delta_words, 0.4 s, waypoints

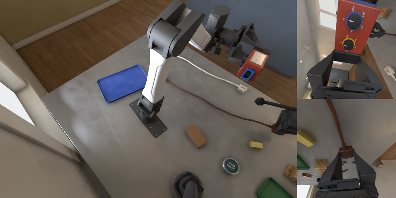R 507 591 233, 25 96 -15, 48 1 88, 35. L 368 387 417, 80 -2 -60, -3 100 -7, 61. Camera 631, 0 85 53, 100 0 0

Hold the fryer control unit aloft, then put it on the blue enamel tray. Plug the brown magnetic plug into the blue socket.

R up 13 tipaway 0 close 10 L right 0 tipaway 0 close 10
